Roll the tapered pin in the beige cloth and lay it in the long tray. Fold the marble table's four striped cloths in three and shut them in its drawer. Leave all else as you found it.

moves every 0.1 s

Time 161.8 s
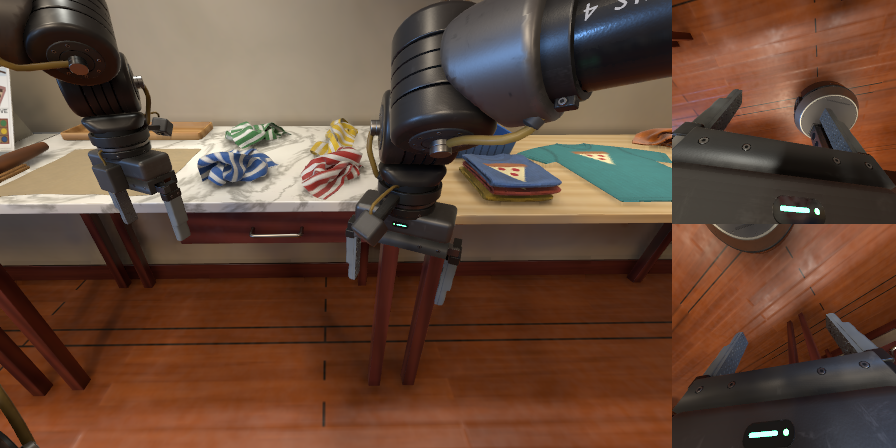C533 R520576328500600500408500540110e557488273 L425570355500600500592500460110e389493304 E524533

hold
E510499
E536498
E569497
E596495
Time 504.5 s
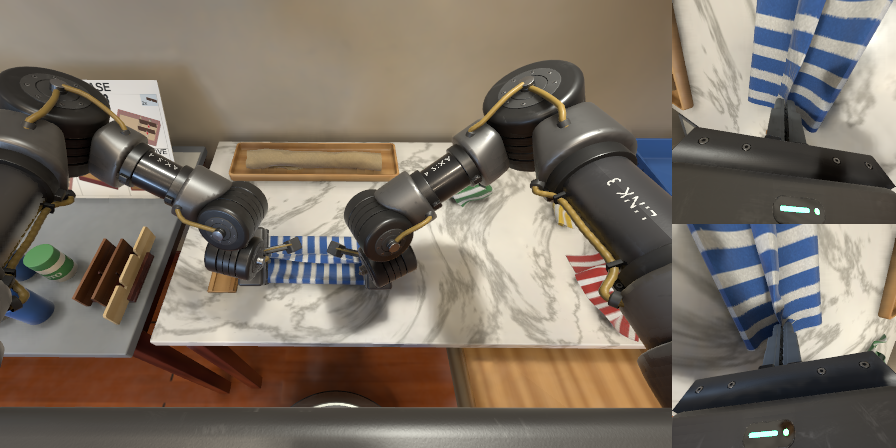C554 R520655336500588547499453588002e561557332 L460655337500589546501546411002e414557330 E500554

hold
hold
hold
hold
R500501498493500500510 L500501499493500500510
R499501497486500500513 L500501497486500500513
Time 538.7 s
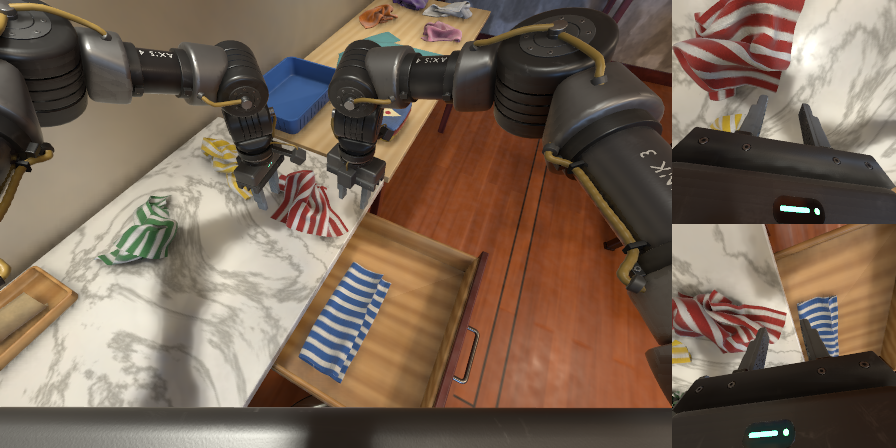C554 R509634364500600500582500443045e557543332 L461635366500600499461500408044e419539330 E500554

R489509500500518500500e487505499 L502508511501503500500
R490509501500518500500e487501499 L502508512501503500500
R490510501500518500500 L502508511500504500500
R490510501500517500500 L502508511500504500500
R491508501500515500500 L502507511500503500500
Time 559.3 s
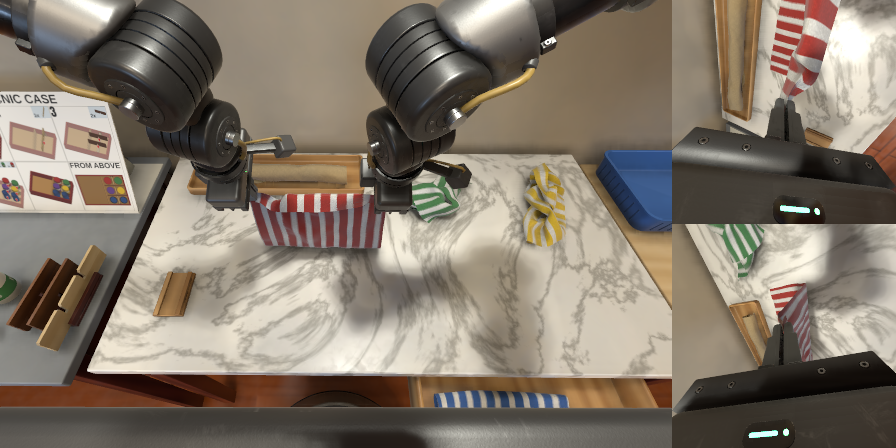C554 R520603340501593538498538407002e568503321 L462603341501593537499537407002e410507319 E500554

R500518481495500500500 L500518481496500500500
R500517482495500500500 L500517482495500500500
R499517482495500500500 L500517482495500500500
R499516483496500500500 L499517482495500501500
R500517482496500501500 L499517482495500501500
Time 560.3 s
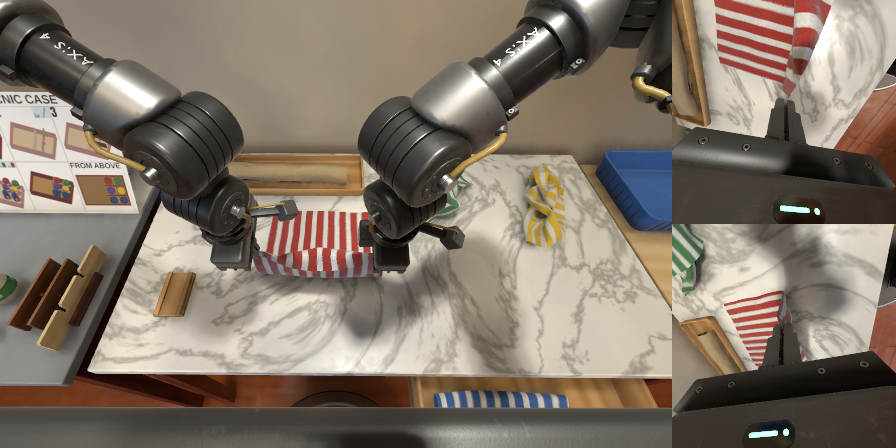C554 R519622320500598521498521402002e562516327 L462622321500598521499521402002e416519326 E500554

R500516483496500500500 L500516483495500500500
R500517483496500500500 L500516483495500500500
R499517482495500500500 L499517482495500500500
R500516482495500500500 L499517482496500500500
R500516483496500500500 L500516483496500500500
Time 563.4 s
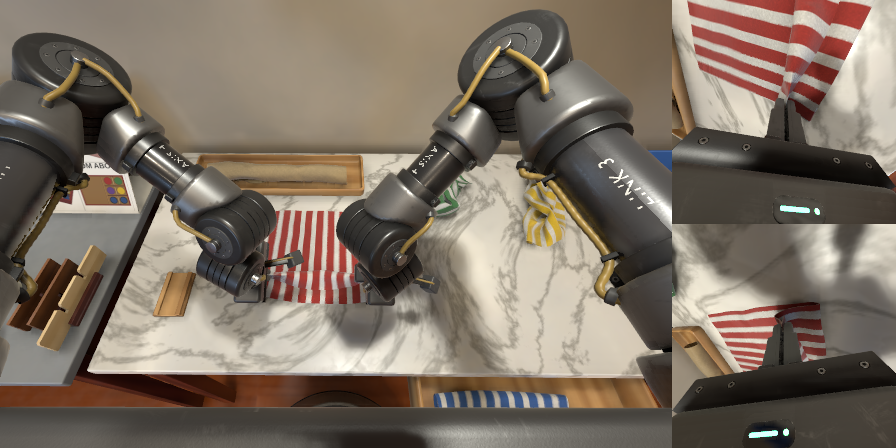C554 R519651324500592539499539408002e548545331 L462651325500592538499538408002e424551332 E500554

R500512505504500500500e500519501 L500512505504500500500
R501506503 L500507503503500500500
R501502501
hold
L500499500
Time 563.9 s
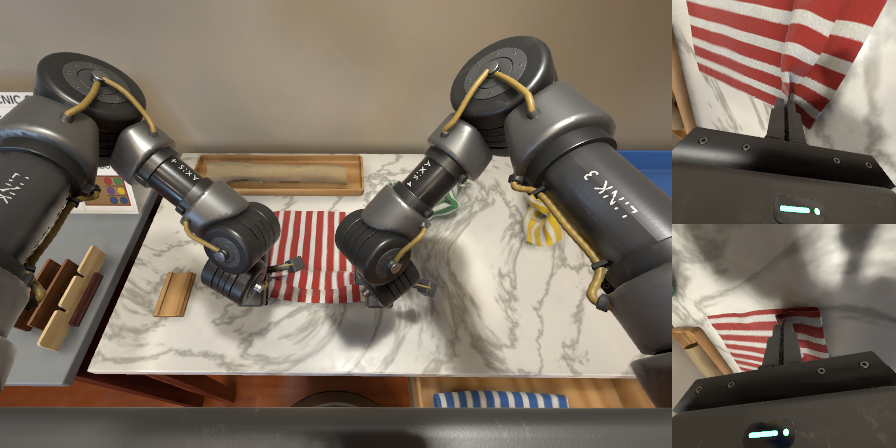C554 R519655326500591542499542409002e549550331 L461655327500591542499542409002e425554332 E500554

hold
R500500499499500500512 L500500500499500500512
R500501497495500500500 L500501497495500500500
R499502494491500500525 L500502494491500500525
R499502492490500500500 L500502493489500500500
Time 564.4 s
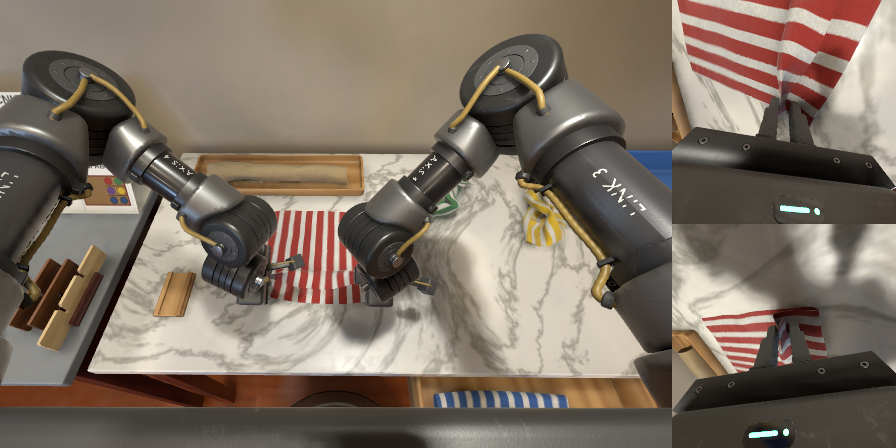C554 R519655325501593536499536407024e552550332 L461655325500593536499536407023e422554331 E500554

R499503492490500500514 L500502493489501500515
R500503493490500500500 L500502493490501500500
R500502494491500501500 L500502494491500500500
R500501496 L501501496
hold
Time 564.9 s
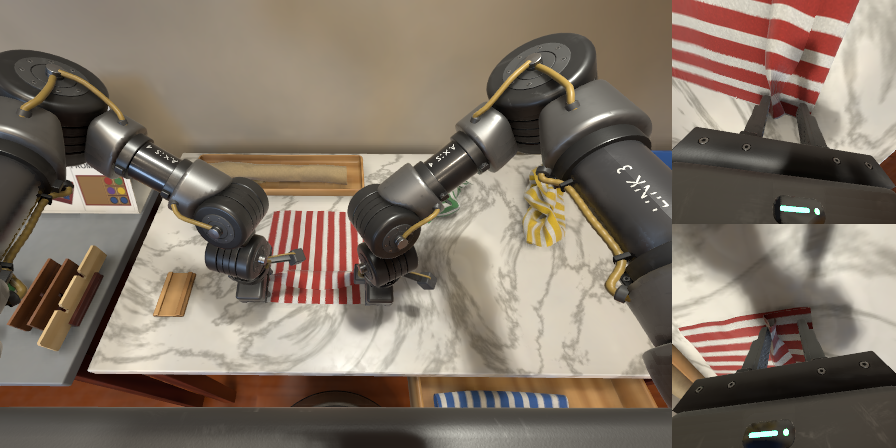C554 R519656321500598522498522402038e559550333 L462656322500598521498521402038e416553330 E500554

hold
hold
R501500504499500500500 L499501503
R501501508 L499501507
R502501511 L499501510
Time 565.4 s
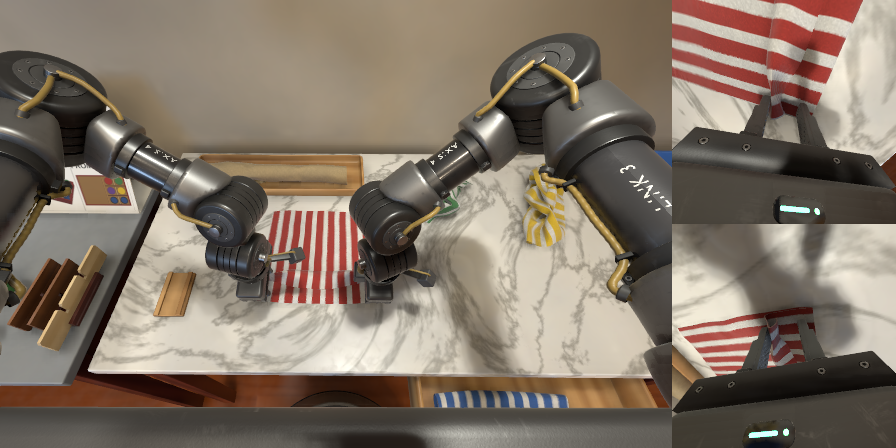C554 R519656323500598521498521402038e561550333 L461656324500598521498521402038e415553330 E500554

R501500510 L499501510500499500500
R500500510500500499500 L500501510
R500500510 L500500510
R501500510 L500500510
R501500510 L500500511
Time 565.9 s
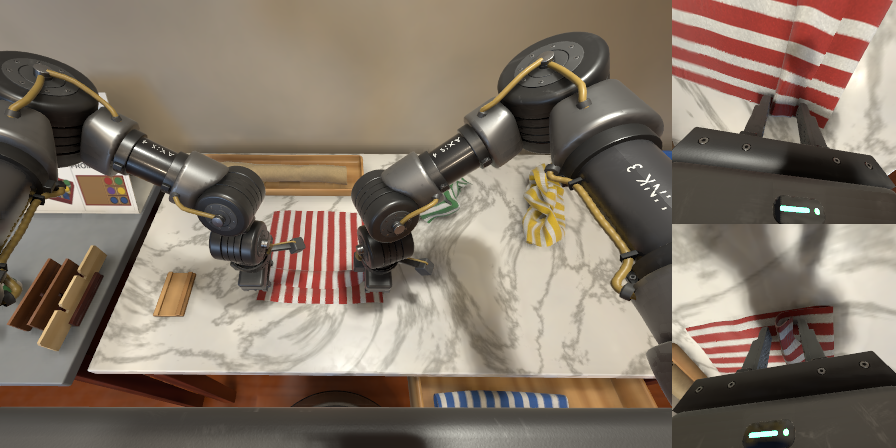C554 R520657329501598521499521402038e563549333 L461657329500598521499521402038e413553330 E500554

R501500510 L500500511
R501500511 L500500510
R500500511 L500500510
R500500510 L500500510
R500500510e501498500 L500500510
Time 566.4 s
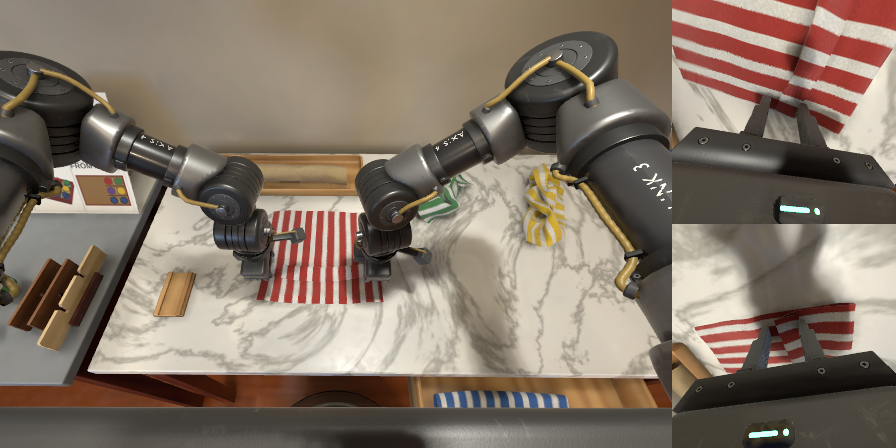C554 R520657334501598521499521402038e565549333 L461657335500598521499521402038e412553329 E500554

R501500509e502496500 L500500509e499500500
R500500506 L500499506
hold
hold
hold
hold
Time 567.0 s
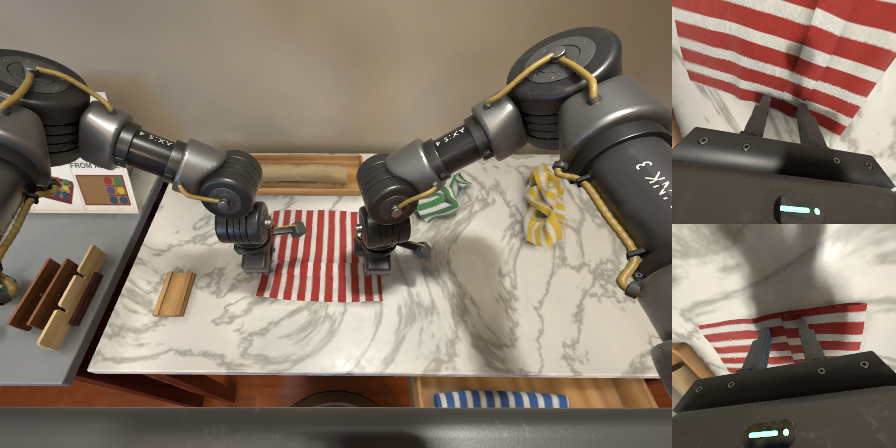C554 R520656337501598521499521402038e565548333 L461656337500598521499521402038e412552329 E500554

R500496499499500501500 L500497499499500500500
R501492498498500501500 L500494498497500500500
R501491496497500500500 L501492497497500500500
R501492495496500500500 L501492496496501500500
R500493493495500500500 L500493494495501500500
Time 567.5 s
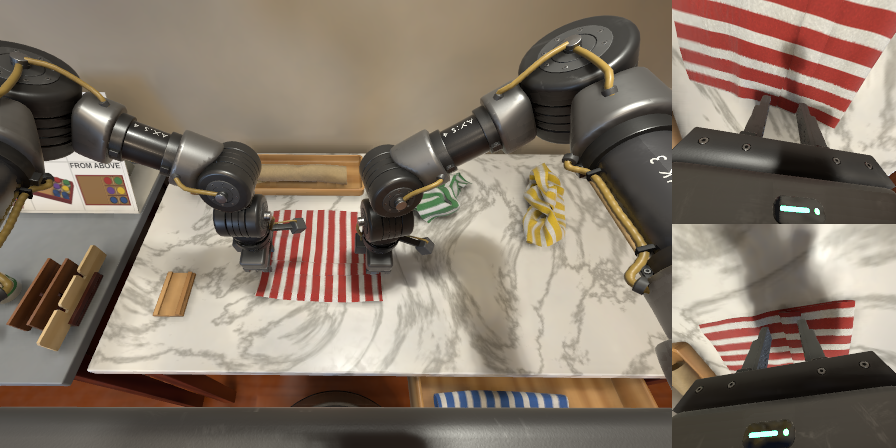C554 R520653335500599516499516401038e566546333 L461653336500599515498515401038e411550329 E500554

R500494492494500500500 L499494492494500500500
R499495491494500500500 L500495491494500500500
R500495492494500500500 L500495491494500500500
R500497494
L500498498
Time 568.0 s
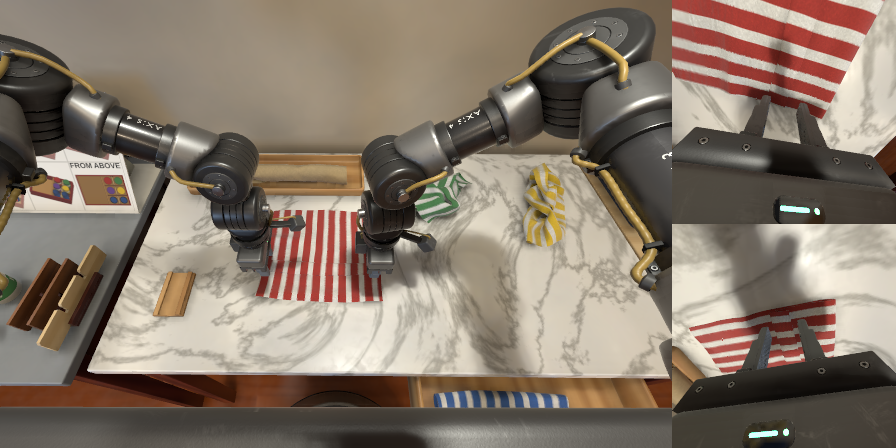C554 R520651331500600507499507400038e568544333 L461651332500600507498507400038e410548329 E500554

hold
L500500500
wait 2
R499503502498500501507 L501503502499500500508
R497507504497500501515 L503507504497500500515
R497509505497500500500 L504509505496500500500
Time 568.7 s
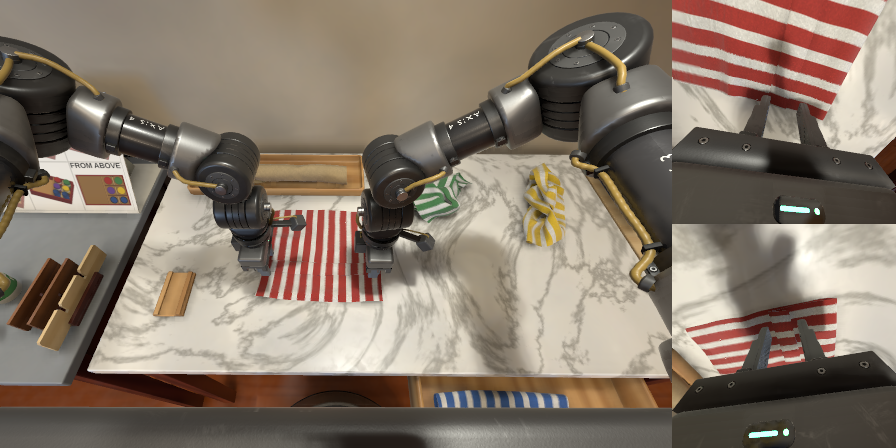C554 R519652332499600505499505400039e568545333 L462652333500600505498505400044e411549329 E500554

R497509505497500500521 L503509505497500500516
R497508505497500500500 L503508504497499500500
R497508503497500500500 L503507503
R498506502 L502506502499500500500
R499505501 L501505501
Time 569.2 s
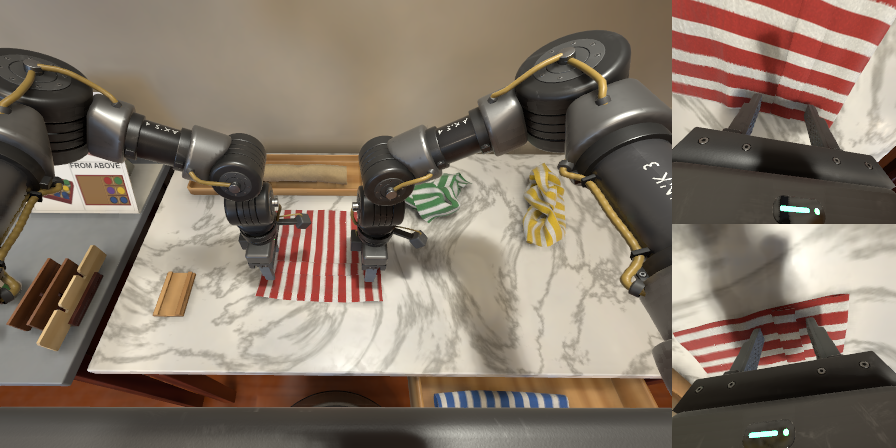C554 R518656334500600500499500400060e567549333 L463656335500600500499500400060e413552330 E500554

R500504501 L500504501
R500504501 L500503501
R500502502 L500502502
R500501503 L500501503
R500500504 L500500504
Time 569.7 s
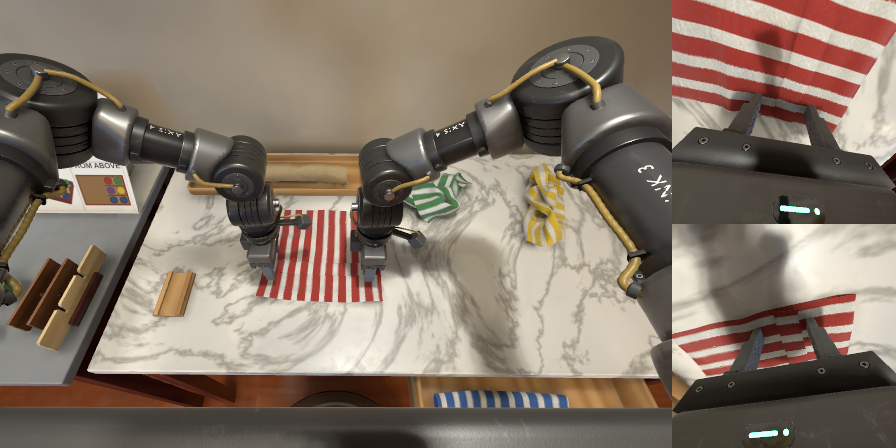C554 R518658335500600500499500400060e566550333 L463658336500600500499500400060e413553330 E500554

R500500504 L500500505
R500500505 L500500505
R501500505e498496500 L500500504
R501500504e498496500 L500500504
R500499504 L500500504
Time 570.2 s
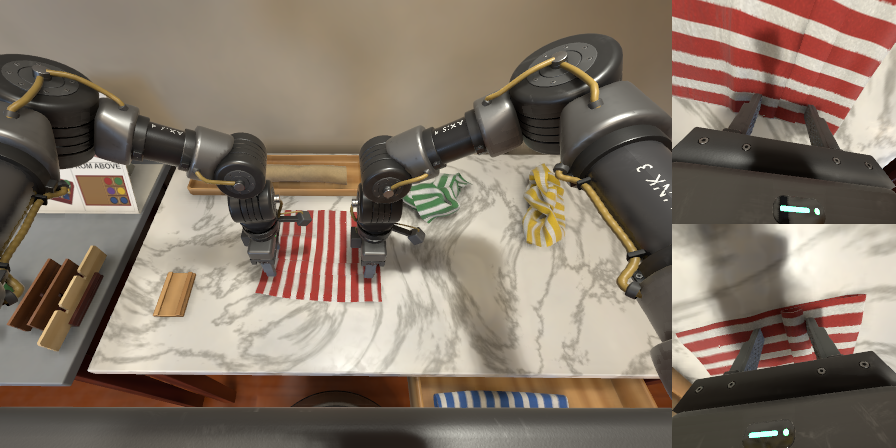C554 R518658338500600500499500400060e566550333 L463658338500600500499500400060e413554330 E500554

hold
hold
hold
R500500500 L501499500500500501500
L501498501
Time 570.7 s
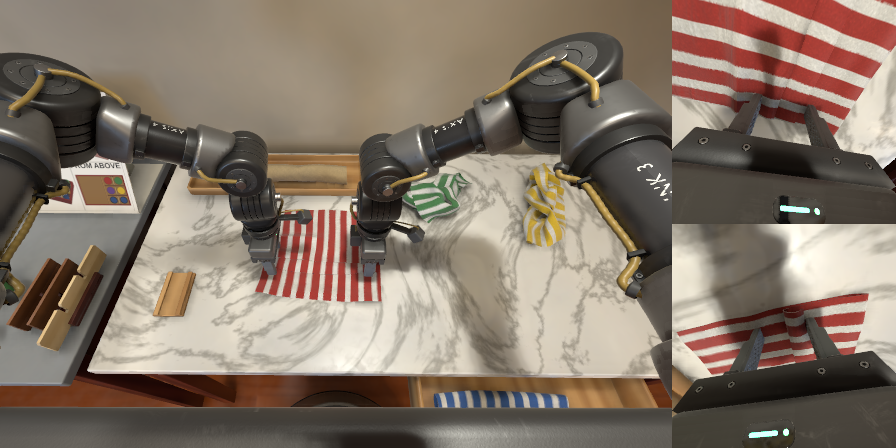C554 R518658338500600500499500400060e566550333 L463658339500600500499500400060e414553330 E500554

L501498502
L500499503
L500500504
L500500504
L500500504e503498501
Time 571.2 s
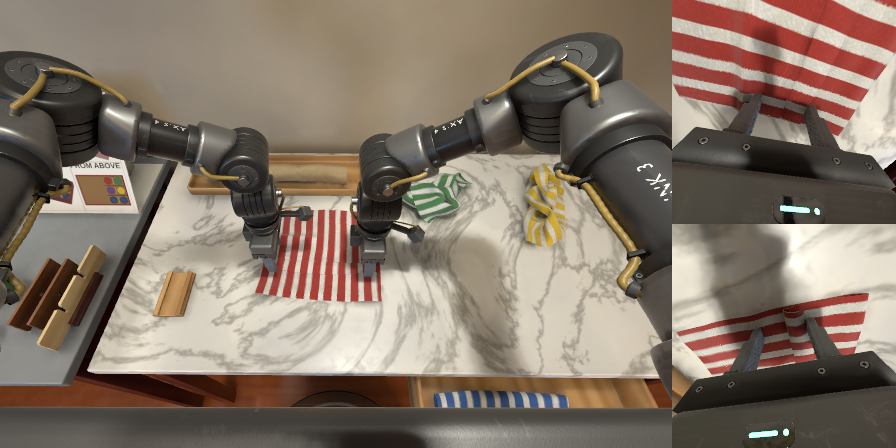C554 R518658338500600500499500400060e566550333 L464658341500600500499500400060e415553330 E500554

L500500504e504495501
L500500505e501498500
L500500504
L500501502499500500500
R500500500 L500499501
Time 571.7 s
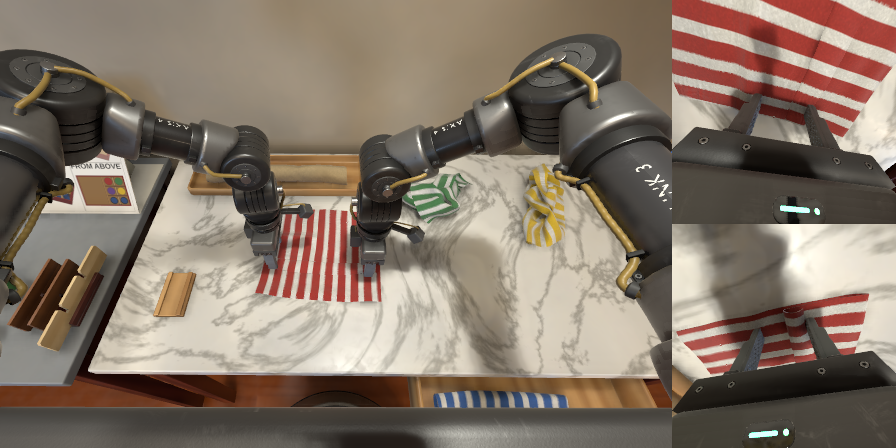C554 R518658338500600500499500400060e566550333 L464658343500600499499499400060e416553330 E500554

hold
hold
R500499501 L500498500
R500499502 L500497500
R500499503 L500496499501500500500
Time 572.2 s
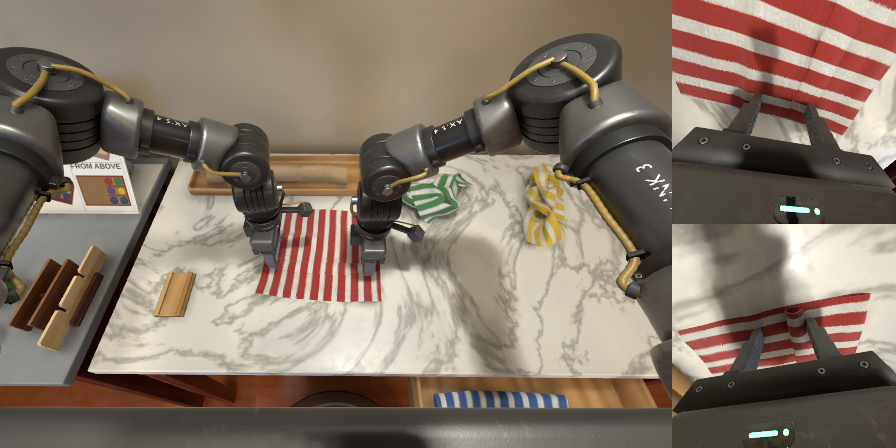C554 R518658339500600500499500400060e566550333 L464657343500600499499499400060e416552330 E500554

R500499503 L500496499
R500499503 L500496499
R500499502 L500497499
R500499502 L500498498
R500499503 L500498498
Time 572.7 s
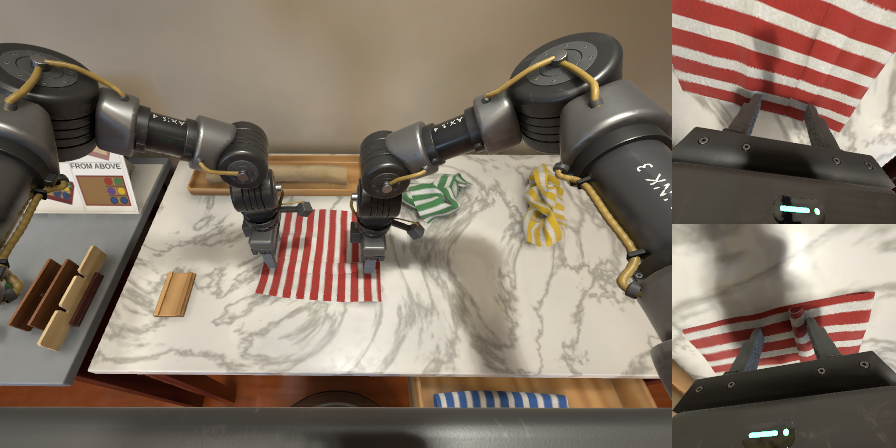C554 R518658340500600500499500400060e566550333 L463656342500600500499500400060e415551330 E500554

R500498503 L500498497
R500498502 L500498496
R500498502 L500499496
R501499502 L500499497
R501499502 L500499496
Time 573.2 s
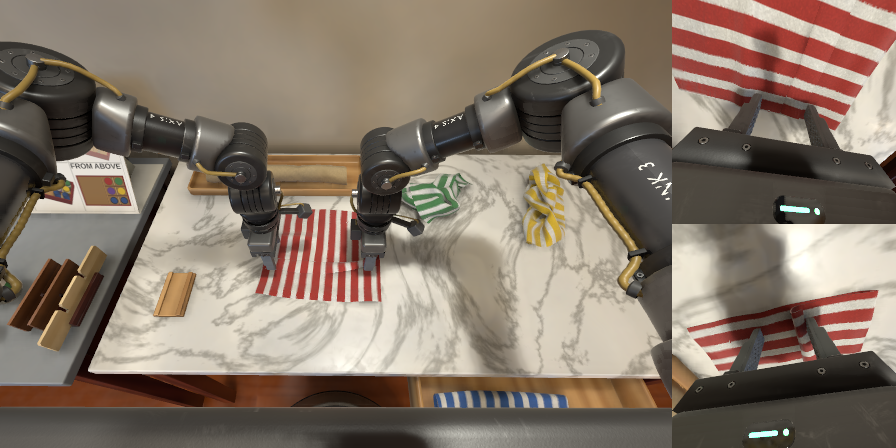C554 R518657342500600500499500400060e566549333 L463655340500600500499500400060e414551330 E500554

R500499502 L500499496
R500498503 L500499496
R500498503 L500499496
R500498503 L500499497
R500498504 L500500497
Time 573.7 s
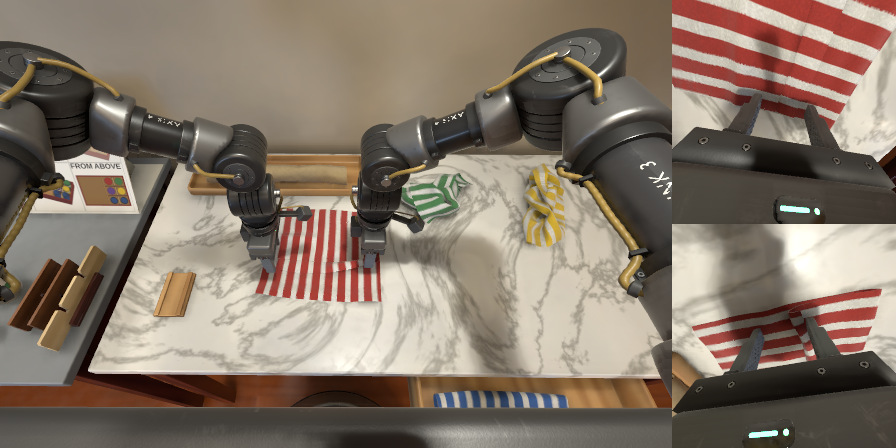C554 R518656343500600500499500400060e566549333 L463655339500600500499500400060e414551330 E500554

R500498504 L500500496
R500499504 L499500496
R500499504 L499500496
R500499504 L500500497
L500500498
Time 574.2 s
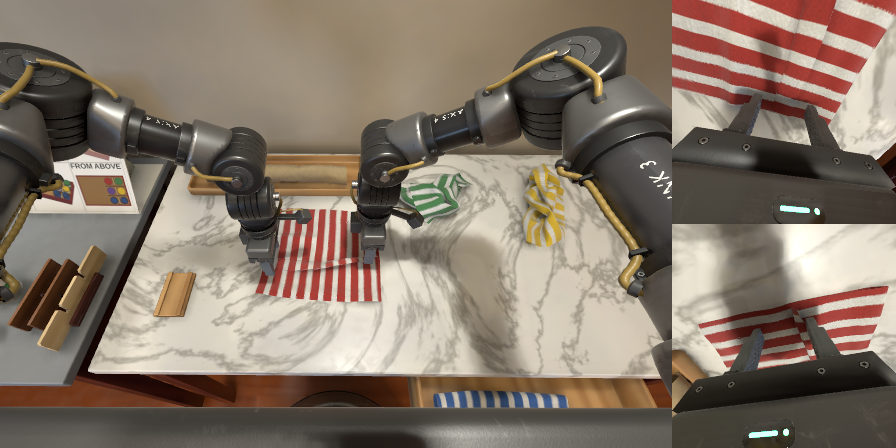C554 R518656345500600500499500400060e565548333 L463655337500600500499500400060e414551330 E500554

R500499501
hold
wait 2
L503500499
R500500501 L505500499
R500501502 L506500499
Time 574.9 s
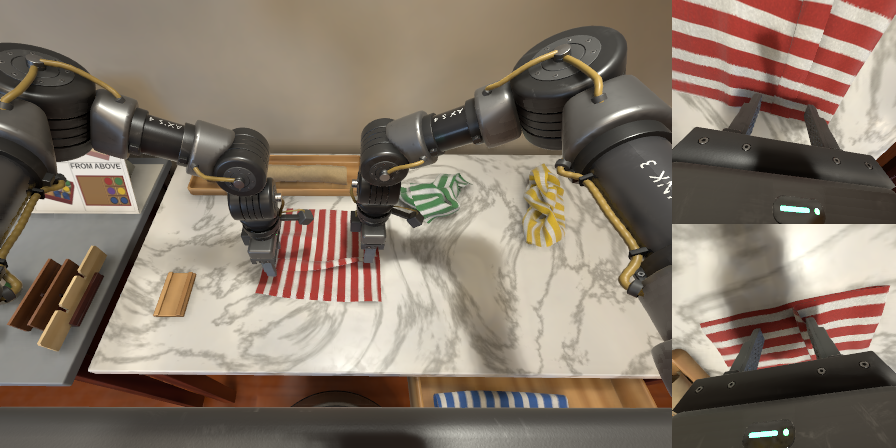C554 R518656346500600500499500400060e565548333 L464655336500600500499500400060e414551330 E500554

R500501502 L506500499
R500500502 L506500499
L505500499
R500500501 L505500499
R500500502 L506500499
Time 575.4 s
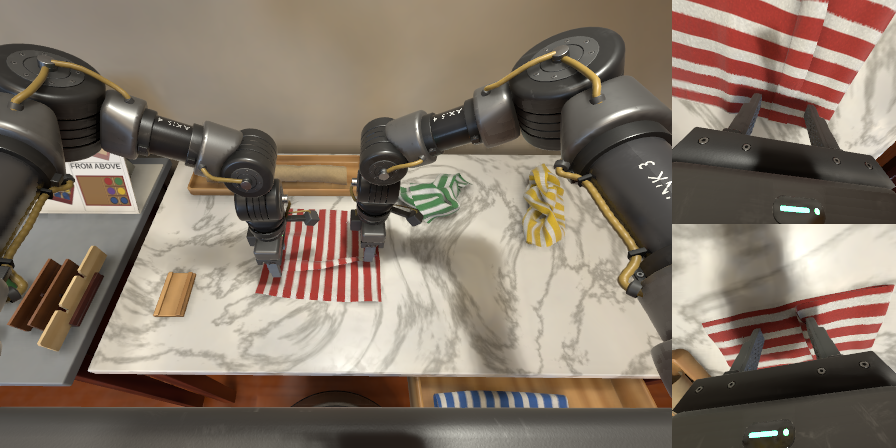C554 R518656347500600500499500400060e565548333 L467655336500600500499500400060e417551331 E500554

R500500502 L506500499
R500500502 L506500499
R500501502 L506500499
L506500499
R500500501 L505500499
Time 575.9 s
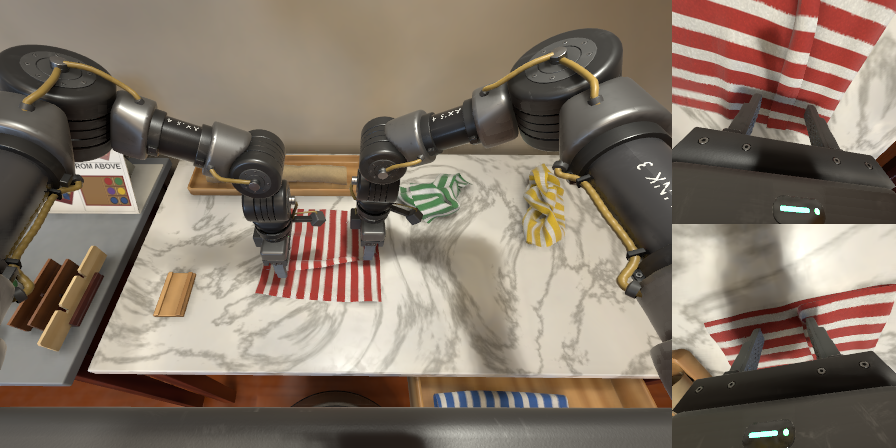C554 R518656348500600500499500400060e565549333 L470655336500600500499500400060e420552331 E500554

R500500502 L505500498500500499500
R500500502500500499500 L506500498
R500500502 L506500499
R500500502 L506500499e507496501
R500501502 L505500499e506498501
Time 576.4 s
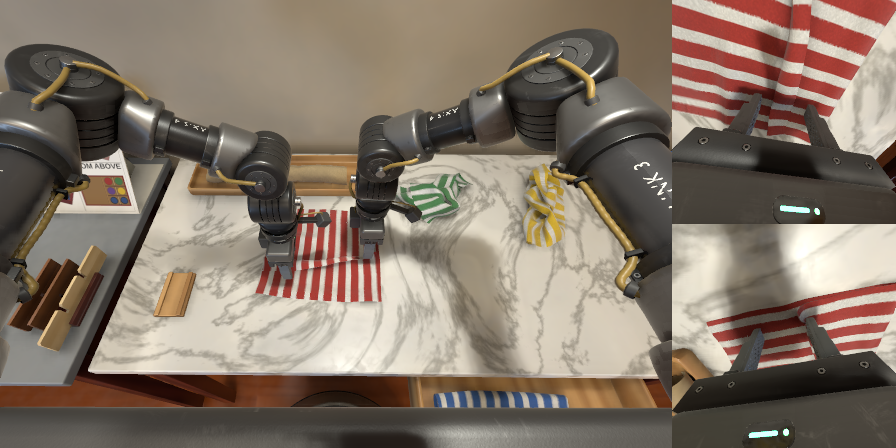C554 R518656349501600500499500400060e564549333 L473655335500600500499500400060e422552331 E500554

R500501502 L505500499e506500501
R500500502 L505501499
R500500502 L506501500
R500501502 L506502500
R500501503 L505501500
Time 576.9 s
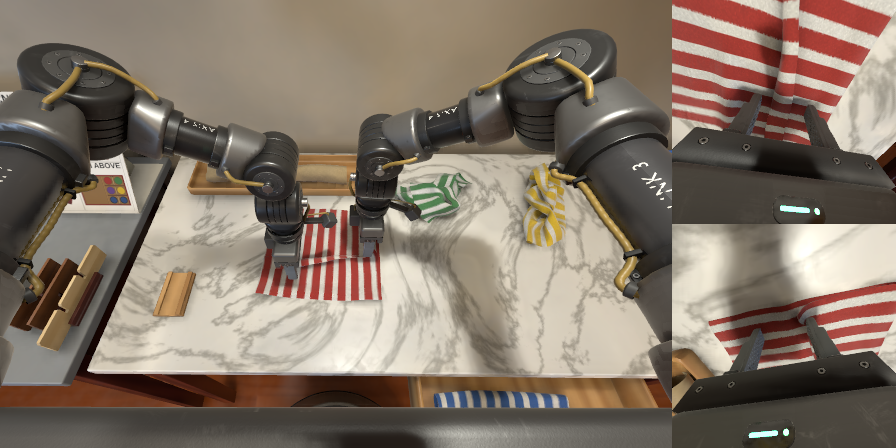C554 R518656350500600500499500400060e563549333 L476655335500600500499500400060e425552332 E500554

L505501500
R500501503 L505502499
R500501503 L506502499
R501501503 L506502500
R501500502 L505502500
